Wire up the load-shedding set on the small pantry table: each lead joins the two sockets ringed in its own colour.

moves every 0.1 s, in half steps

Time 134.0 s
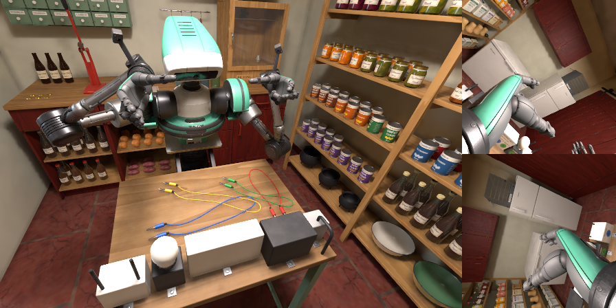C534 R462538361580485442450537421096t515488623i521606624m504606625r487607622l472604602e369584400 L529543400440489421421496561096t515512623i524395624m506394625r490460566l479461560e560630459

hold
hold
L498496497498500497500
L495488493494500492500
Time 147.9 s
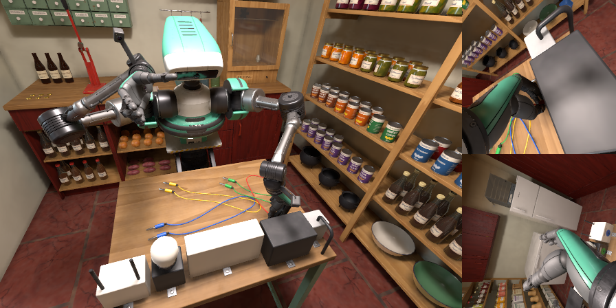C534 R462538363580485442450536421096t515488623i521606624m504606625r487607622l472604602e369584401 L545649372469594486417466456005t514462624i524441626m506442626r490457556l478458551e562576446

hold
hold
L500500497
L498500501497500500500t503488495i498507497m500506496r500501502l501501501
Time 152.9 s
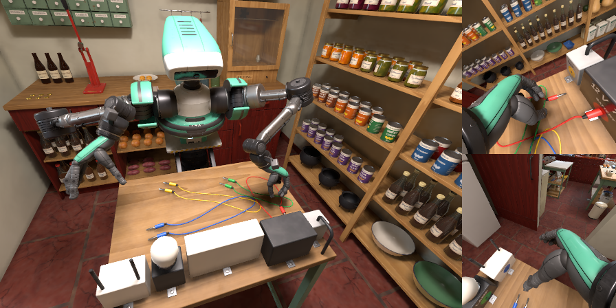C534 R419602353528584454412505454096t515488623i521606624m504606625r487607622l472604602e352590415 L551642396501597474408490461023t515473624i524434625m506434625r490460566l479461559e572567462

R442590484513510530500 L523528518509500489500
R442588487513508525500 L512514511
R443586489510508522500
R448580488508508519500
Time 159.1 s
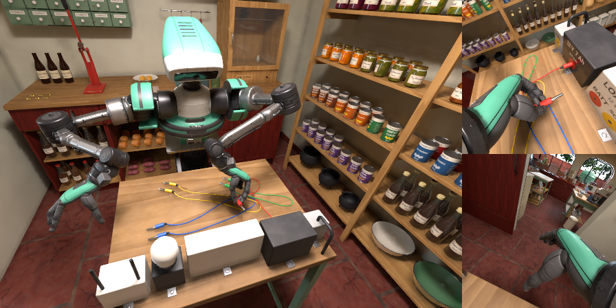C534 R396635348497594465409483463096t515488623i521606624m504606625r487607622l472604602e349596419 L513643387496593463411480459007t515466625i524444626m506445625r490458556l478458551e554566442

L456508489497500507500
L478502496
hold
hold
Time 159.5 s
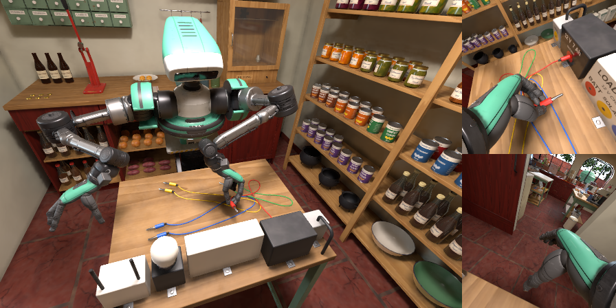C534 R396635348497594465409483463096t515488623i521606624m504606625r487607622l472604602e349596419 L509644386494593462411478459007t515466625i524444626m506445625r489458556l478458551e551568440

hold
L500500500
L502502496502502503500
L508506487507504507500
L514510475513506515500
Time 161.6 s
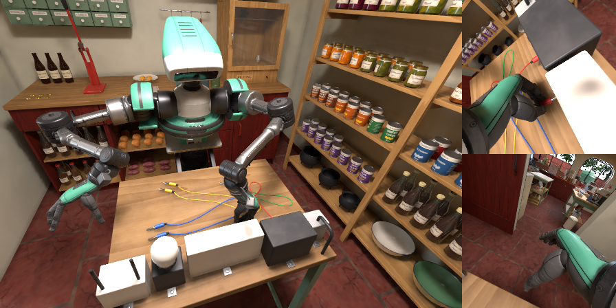C534 R396635348497594465409483463096t515488623i521606624m504606625r487607622l472604602e349596419 L516649368469594485415465461007t515466625i524444626m506445625r489458556l478458551e550578436

L500500497
hold
L502500499
L500500497t502481493i498510496m500508496r500499500
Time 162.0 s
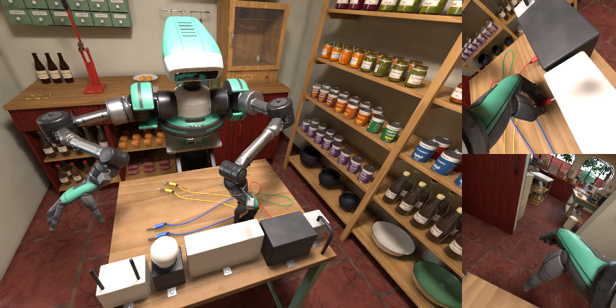C534 R396635348497594465409483463096t515488623i521606624m504606625r487607622l472604602e349596419 L516649367469594485415465461007t514466625i524444626m506445625r489458556l478458551e550578436

L502498489t503480493i498511496m500509496
L503498481t503479493
L506498477
L507498478
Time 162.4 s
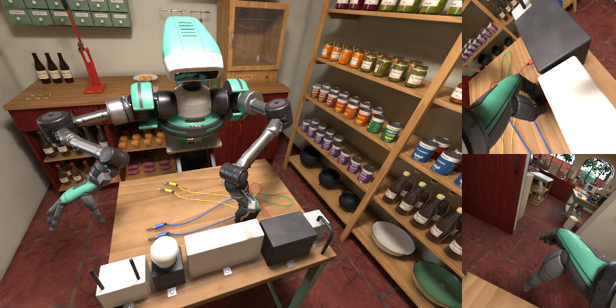C534 R396635348497594465409483463096t515488623i521606624m504606625r487607622l472604602e349596419 L517649364469594485415465461006t515465625i524443626m506445626r490457556l478458551e548579435

Lm499510495
hold
L501500494
hold
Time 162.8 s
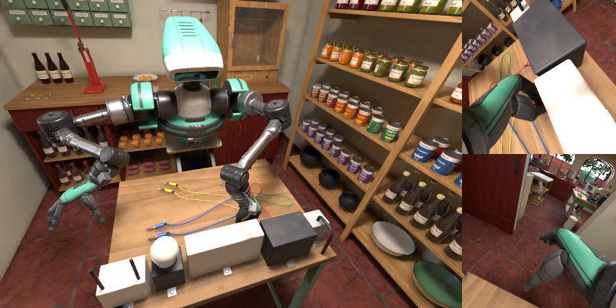C534 R396635348497594465409483463096t515488623i521606624m504606625r487607622l472604602e349596419 L517649363469594485415465461006t514465625i524443626m505445626r490457556l478458551e547579434

L503500493t503476491i497514495m500512494
L504500488t504471488i497516494m500514493
L506500481t505470487i497517493m500514492
L506500481m499515492
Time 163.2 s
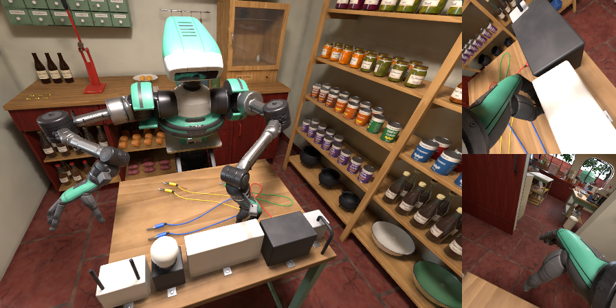C534 R396635348497594465409483463096t515488623i521606624m504606625r487607622l472604602e349596419 L518649362469594485415465461005t514465625i524444626m508445626r490457556l478458551e546580434

hold
hold
hold
L499498498t503470487m496515492
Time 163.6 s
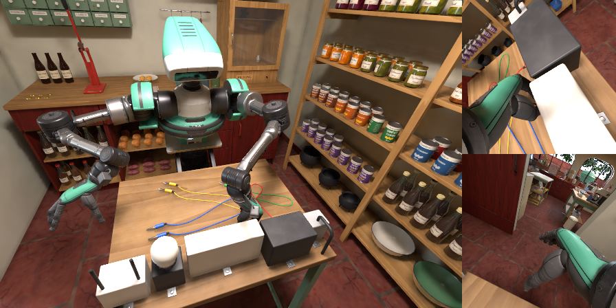C534 R396635348497594465409483463096t515488623i521606624m504606625r487607622l472604602e349596419 L518649361469594485415465461005t515465625i526444626m509445626r490457556l478458551e546580433

L498498501t502477491i496511495m497510494r500501502l501501501
Lt501493497i498501498m498501497r500502506l500501503
L497500502t500504499i500494499m497492499r500502505l501502504
L493502507494500499500t500505500i500493500m498491500r500502507l501502507
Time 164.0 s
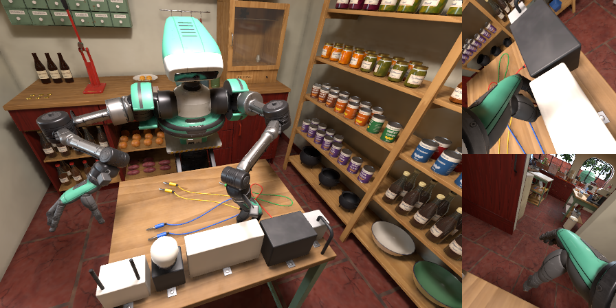C534 R396635348497594466409483463096t515488623i521606624m504606625r487607622l472604602e349596419 L518649361469594484415465461010t516466624i525440625m507441624r490459561l478460555e546580433

L490506514490498497500t500506500i499493499m498491500
L491506516490498497500i499496500r500500504
L495504511492498499500t500496500i499504500m499502500r500500502
L498502504494498499500i500503500
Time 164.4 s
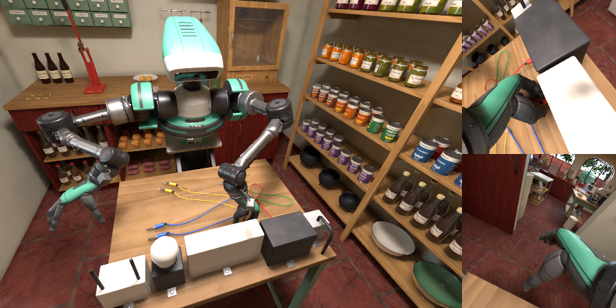C534 R396635348497594465409483463096t515488623i521606624m504606625r487607622l472604602e349596419 L516650363471593478415464463017t515469624i524437625m506436625r490460566l479461559e549579435

L500500500i500505500m500504500
Lt500496500i500505500m501504500
Lt500496500m501504500
Lt500496500i499500500m500504500
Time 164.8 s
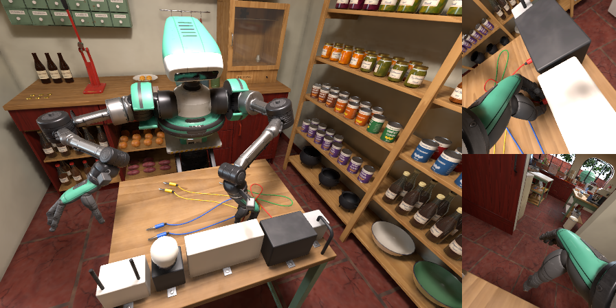C534 R396635348497594465409483463096t515488623i521606624m504606625r487607622l472604602e349596419 L517650363471593477415464462008t515464624i524441626m507440625r490460566l479461559e549578435

L499500498t500498500m500505500
L500498493t500501500m500505500
L501498487m500506500
L503496483m500506500
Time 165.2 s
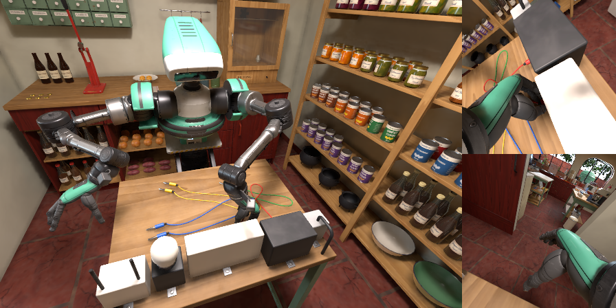C534 R396635348497594465409483463096t515488623i521606624m504606625r487607622l472604602e349596419 L517650362471593477415464462009t514465625i523439626m507443626r490460566l479461559e548579435

L502496482i501501500m500505499
L503496481t502482494i499509497m499510494r500500499l500500499
L505496482t504467485i498517493m498517489r500500497l500500497
L505496482t506457475i496523490m498523485
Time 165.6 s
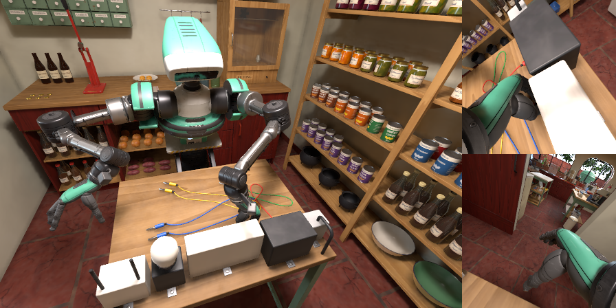C534 R396635348497594465409483463096t515488623i521606624m504606625r487607622l472604602e349596419 L517651360471593479415464462004t515461624i524440625m508444626r490460564l479461558e546580434

Lr500500497
Lt506461476r500500497l501499498
Ll501499498
L508494490t507464479i495521491m499521487r500500497l501499498
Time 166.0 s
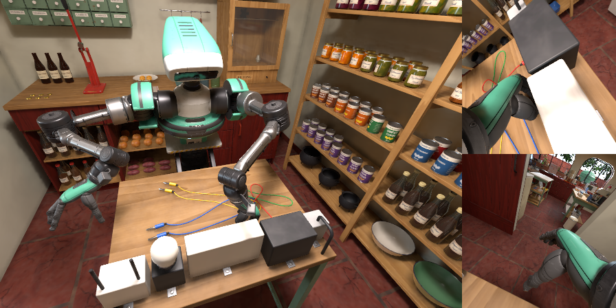C534 R396635348497594465409483463096t515488623i521606624m504606625r487607622l472604602e349596420 L517651359471593478415464462002t514459623i525440626m506444626r490460561l479460555e546580433

L506494501t506467482i495520491m499520488r500499497l500500498
L504496509t506469484i496519492m499519489l500500498e511486509
L502496510t505471485i497518493m499518490r500499497l500500498
Lt504472486i497517493m499516491l500499498
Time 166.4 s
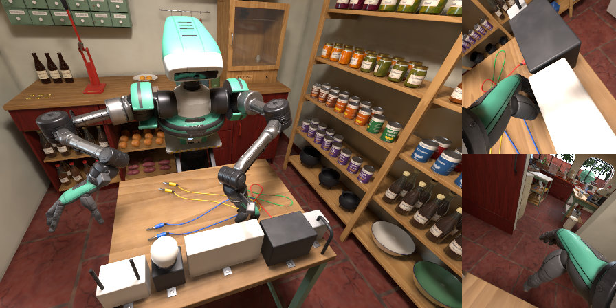C534 R396635347497594466409484463096t515488623i521606624m504606625r487607622l472604602e349596420 L517651360471593477415464462001t516459623i525440626m507446626r490459558l479460553e547579434

L505494507i496518493m498516491r500499498
Li496517493l500499499
Lt504473487r500499499l500499499
Li496516494r500499499
Lt503474488m499513492
L505492504t502482492i498510496m499507495r500500501l500501501
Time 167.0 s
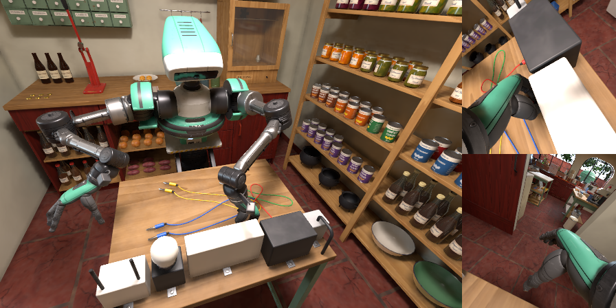C534 R396635348497594466409484463096t515488623i521606624m504606625r487607622l472604602e349596420 L517651360470593477415464463000t516459623i524441626m506448625r490458556l478458551e547579434

L507492503t500499499i499501499m500496499r500501506l500501503
Lt500511501i500494500m501488500l501502507
Lt500513501i500493500m501487500r500501504l501501505
Lt500513501i500494500m500488501r500500502
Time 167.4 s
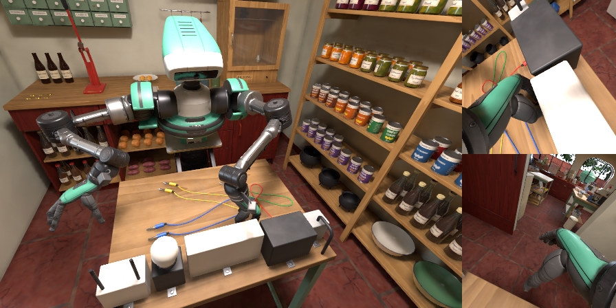C534 R396635348497594465409483463096t515488623i521606624m504606625r487607622l472604602e349596420 L517650360471593477415464462019t515470624i524435625m507436625r490459562l479460557e547578434

L501496502t500506501i500497500m500495501r500500502l500500502
L503486508t500501500m500499500
L503472518i500501500m500502500r500500502l500500502
L499460533499506498500r500500502
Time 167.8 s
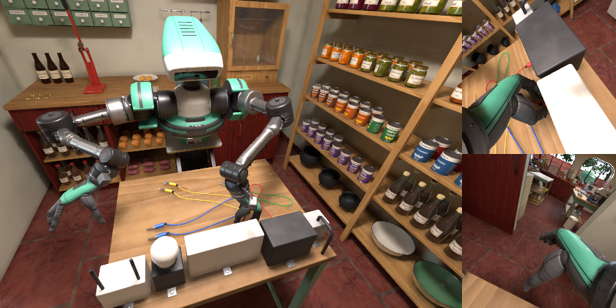C534 R396635348497594466409484463096t515488623i521606624m504606625r487607622l472604602e349596420 L518647363471593477415464462024t515473624i524434625m506433625r490459564l478460559e549577436

L488454542497512495500
L472454551494520492500l500501501
L457458557493530490500r500501501
L439466560490542485500
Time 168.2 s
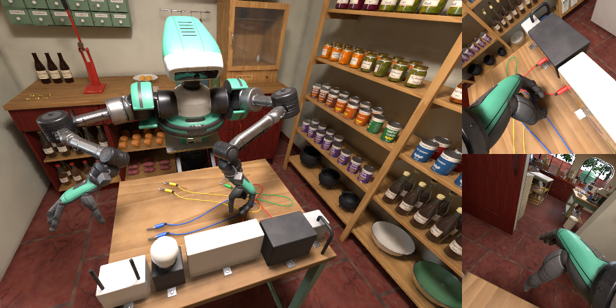C534 R396635348497594466409483463096t515488623i521606624m504606625r487607622l472604602e349596420 L512638373473593477408468479023t515473624i524434625m506434625r490460566l478461560e554570441

L428474558485552481500
L421482555483560480500
L422488552484564477500
L421494548484564477500
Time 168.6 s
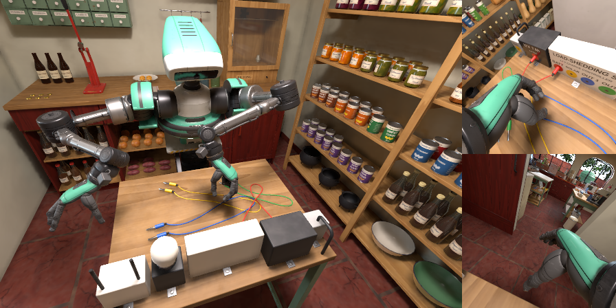C534 R396635348497594466409483463096t515488623i521606624m504606625r487607622l472604602e349596420 L498635383476594477404480517023t515473624i524434625m506434625r490460566l478461560e553563443

L422496545484562477500e467468494
L422500542487562478500
L422506542488564476500
L421514543490566478500
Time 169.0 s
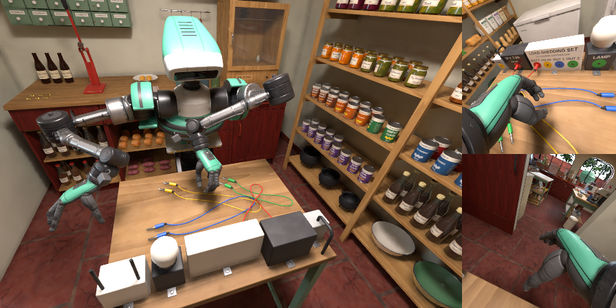C534 R396635348497594465409483463096t515488623i521606624m504606625r487607622l472604602e349596420 L480635394482595476423502564023t515473624i524434625m506434625r490460566l478461560e545558441

L422518545491566480500
L423522544492566481500
L422528542496566483500
L425532540497564485500
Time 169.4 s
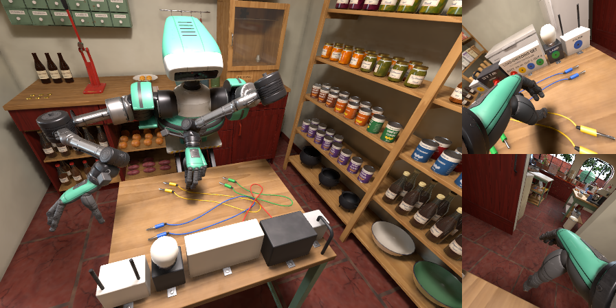C534 R396635348497594465409483463096t515488623i521606624m504606625r487607622l472604602e349596419 L465640403484597479461513591023t515473624i524434625m506434625r490460566l478461560e537556438

L430534539498562487500
L441532534499554491500
L451528527500542493500
L467520519499530496500
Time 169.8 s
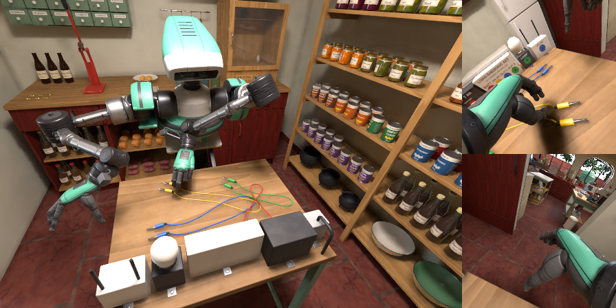C534 R396635348497594465409483463096t515488623i521606624m504606625r487607622l472604602e349596420 L453647410484597484496516599023t515473624i524435625m506434625r490460566l478461560e531557435

L478512513500520497500
L490506507500512500500
L497502502500504500500
hold
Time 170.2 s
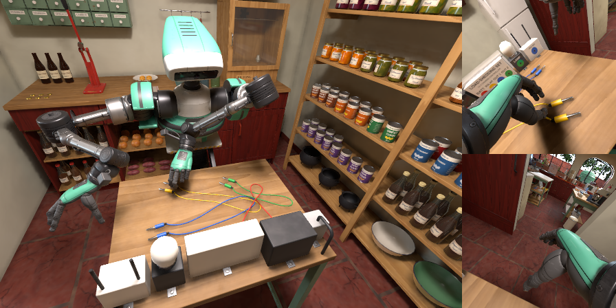C534 R396635348497594465409483463096t515488623i521606624m504606625r487607622l472604602e349596420 L451648411484597485503516599023t515473624i524434625m506434625r490460566l478461560e530558434

hold
L492506496505500497500
L483514493511500492500
L474522491514498488500e471516483
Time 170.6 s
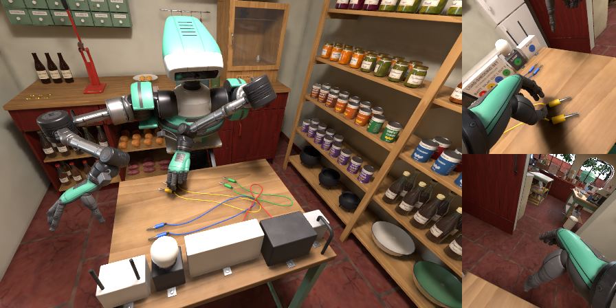C534 R396635348497594465409483463096t515488623i521606624m504606625r487607622l472604602e349596420 L449650410488599489504511599023t515473624i524434625m506434625r490460566l478461560e527559434

L475526493514498488500e475536478
L484528494510500490500e488544479
L493528497t500498500i500503500m500503500e499538484
L499524498t500496500i500505500m500505500e501532487
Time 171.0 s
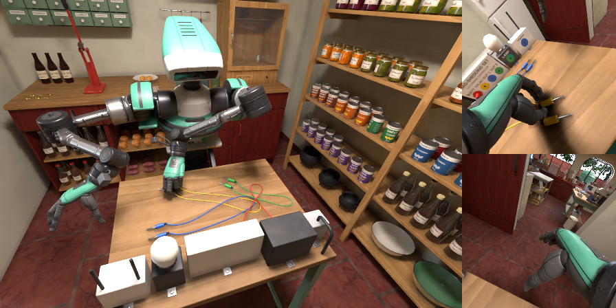C534 R396635348497594466409484463096t515488623i521606624m504606625r487607622l472604602e349596419 L446655409493600495504505600022t515472624i524435625m506435625r490460566l478461560e524566430

L500516500t500496500i500505500m500505500e504526492
L501510502t500496500i500505500m500505500e504522495
Lt500496500i500505500m500505500
Lt500496500i500505500m500505500
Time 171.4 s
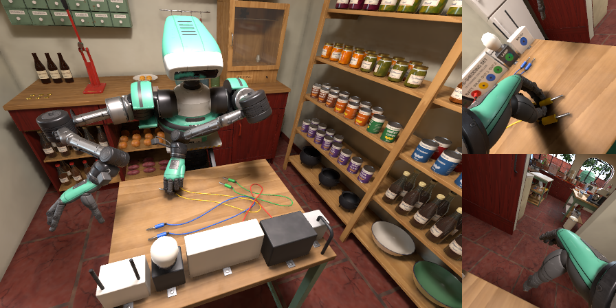C534 R396635348497594465409483463096t515488623i521606624m504606625r487607622l472604602e349595420 L446657409493600495504505600011t515468624i524442626m506442626r490460566l478461560e525570429

Lt500496500i500506500m500506500
Lt500499500i500502500m500501500
Lt500492498i499505498m500504498r500500499l501500499
Lt501486496i498507497m499507496r500500497l501500497
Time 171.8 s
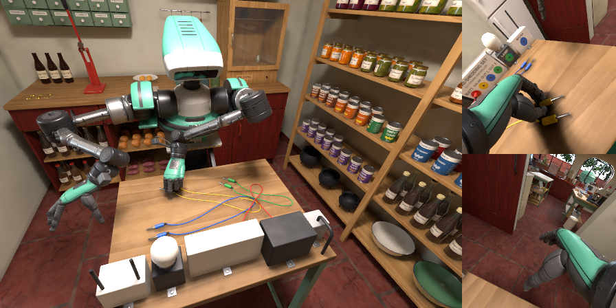C534 R396635348497594466409483463096t515488623i521606624m504606625r487607622l472604602e349595420 L446657409493600495504505600009t515468625i524444626m507444626r490460565l479461559e525570429

Lt501482495i498509497m499509496
Lr500500497
Lr500500497l501499497
L502500499
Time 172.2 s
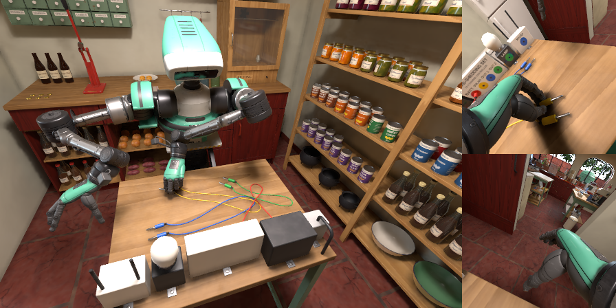C534 R396635348497594465409483463096t515488623i521606624m504606625r487607622l472604602e349595420 L446657409493600495504505600007t515466625i524444626m506445625r490460562l479461557e525570429

L503486498500498500500i498509497r500500497e513504501
L509468496500496500500r500500497l500500498e527508503
L535456490500488500500e544502511
L562454484499480498500m500508496r499499498l500500498
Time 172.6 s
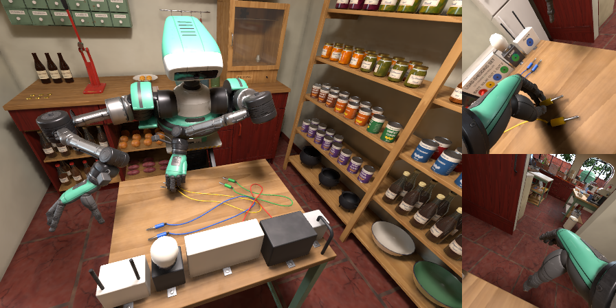C534 R396635348497594465409484463096t515488623i521606624m504606625r487607622l472604602e349596420 L451651408493600495498505600007t515466625i524444626m506445626r491460559l479460553e530571429

L586458476497472500500
L597460471497466500500
L606466470498462501500r500499499l500499499
L609470470497462500500
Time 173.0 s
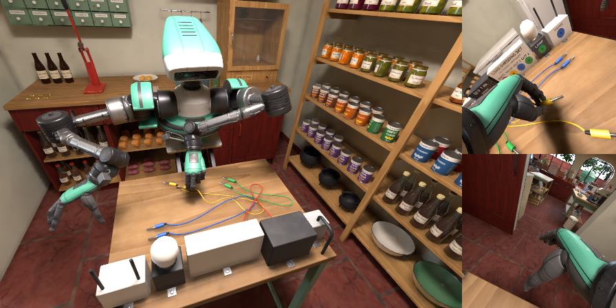C534 R396635348497594465409484463096t515488623i521606624m504606625r487607622l472604602e349596420 L471643402494599491475507596007t515466625i524445626m507445625r490459557l479460552e544566436

R500500500 L613474472496458501500
L616476477494454502500t502483494r500499499l500499499
L621482484493448505500
L625488490493442507500
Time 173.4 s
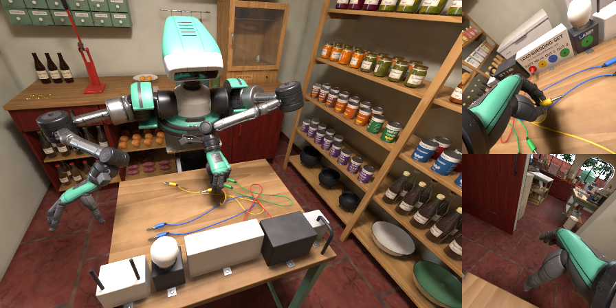C534 R396635348497594465409484463096t515488623i521606624m504606625r487607622l472604602e349596420 L494639397495599486444509582007t515466625i524444626m507445625r490458556l478458551e558565446

L625494498491438509500r499499499
L627498504492434510500e552510554
L626502509492432513500e550512558
L624506513490430514500
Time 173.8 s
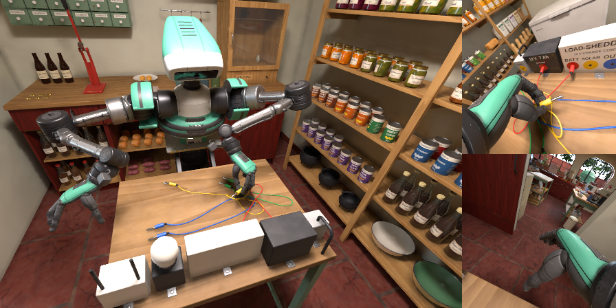C534 R396635348497594465409484463096t515488623i521606624m504606625r487607622l472604602e349596420 L520639398495598479412506548007t515466625i524444626m507445625r489457556l478458551e569568457

L615510517491434516500
L606510519490436517500
L603514518491438519500
L606516519493438522500
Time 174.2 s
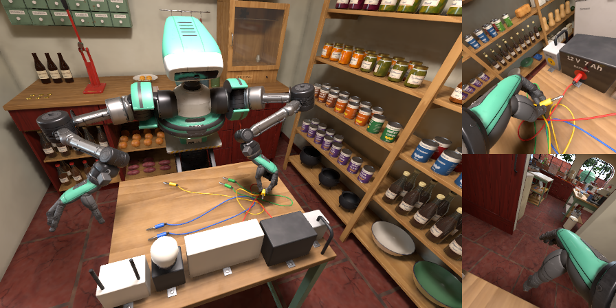C534 R396635348497594465409484463096t515488623i521606624m504606625r487607622l472604602e349596420 L542642401494595470400495505007t515466625i524444626m507445625r489457556l478458551e578574470

L608516515497438524500
L607518510502440528500e521518551
L598520497509450530500
L583520483516462533500
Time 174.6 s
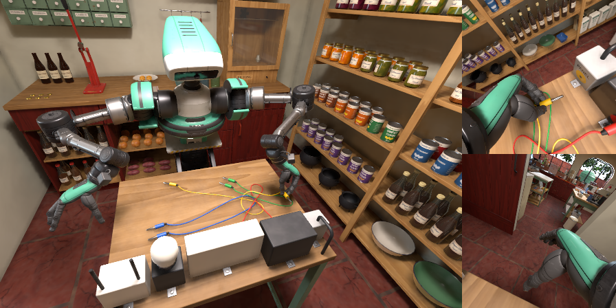C534 R396635348497594465409483463096t515488623i521606624m504606625r487607622l472604602e349596420 L563645401486594470409476466007t515466625i524444626m507445625r489457556l478458551e583578480

L559522466524480534500
L537520452525496532500
L520514452518502522500
L512506462511502512500
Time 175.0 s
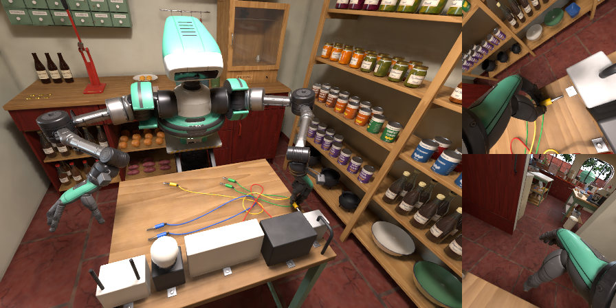C534 R396635348497594466409483463096t515488623i521606624m504606625r487607622l472604602e349596420 L569649393469594483417465457006t515466625i524444626m507445625r489457556l478458551e580580472

L508500480
hold
hold
L500500500
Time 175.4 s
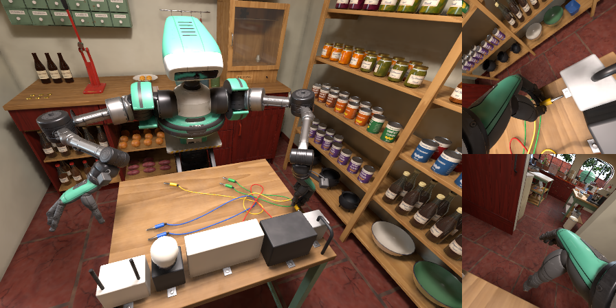C534 R396635348497594465409483463096t515488623i521606624m504606625r487607622l472604602e349596420 L570649391468593484417464457007t515466625i524444626m507445625r489457556l478458551e579580469

hold
L504500492
L510500486500498500500
L512500482503496500500
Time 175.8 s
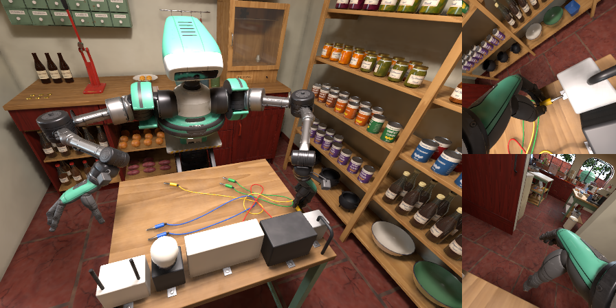C534 R396635348497594465409483463096t515488623i521606624m504606625r487607622l472604602e349596420 L571649389468593484417464457006t515466625i524444626m507445625r489457556l478458551e579580468

L510500483
L506498484
L504498485
hold
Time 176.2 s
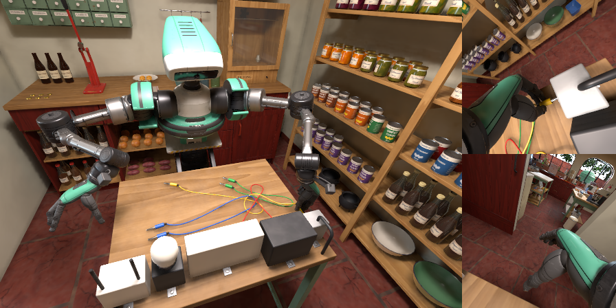C534 R396635348497594465409483463096t515488623i521606624m504606625r487607622l472604602e349596420 L573649386468594485418465455006t515466625i524444626m507445625r489457556l478458551e577580465

hold
hold
L503498490t502481494i498511496m499509496
L503498481t502479493m499510496
L504498475m499510495
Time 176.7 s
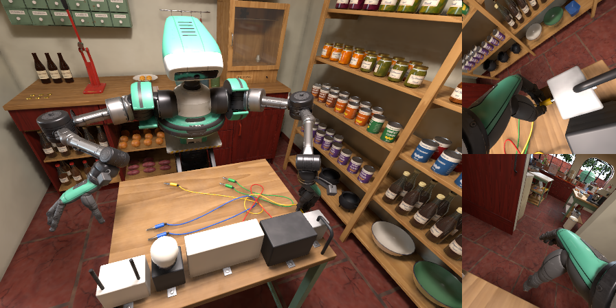C534 R396635348497594465409483463096t515488623i521606624m504606625r487607622l472604602e349596420 L573649384468594485418465455006t515466625i524444626m507445626r489457556l478458551e576580463

L507498475m499510495
L505498482i498512496m499511495
L502498489
hold
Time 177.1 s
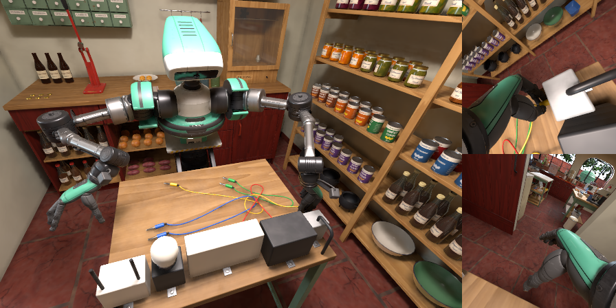C534 R396635348497594465409483463096t515488623i521606624m504606625r487607622l472604602e349596419 L574649382468594486418465455006t514466625i525445626m507445626r489457556l478458551e575581460

hold
L499498496t502481493i497510496m498509495r500500501
L497498500t502490496i498503497m499502497r500500503l501502502
L497498500t501500499i500494499m500494499r501502508l500501504
L497500500497502500500t500504500i499492499m500492499r500501506l501502505
